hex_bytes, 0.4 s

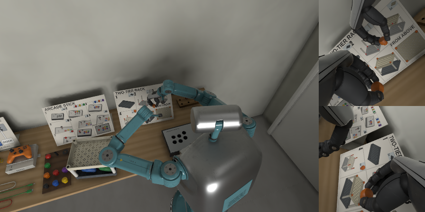R -70 974 863, 1 100 0, -91 1 41, 17, tips 15 28 124, 21 61 126, 4 60 125. L -114 972 736, 1 100 0, 28 0 -96, 17, tips 15 -29 124, 21 -61 126, 4 -60 125. Base. Camera 1207, -2 75 66, 100 3 0

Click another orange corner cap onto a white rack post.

8078077FD800800800F8F8008008008008008008008008007FC808803800800800FA78008008008008008008008008007C29628CC
